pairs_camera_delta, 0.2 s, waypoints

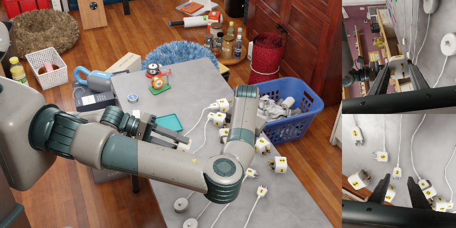R 261 115 1505, 10 66 75, -78 -42 47, 47. L 41 108 1434, 93 36 -1, -25 68 69, 44. Camera 1151, -2 -76 -65

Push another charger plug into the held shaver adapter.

R: position x=+9 y=+22 z=+21 rotation rx=+0.0 ry=-0.8 rz=-3.4 | L: position x=+0 y=+0 z=+0 rotation rx=+0.1 ry=+0.1 rz=-0.1 grip=-12
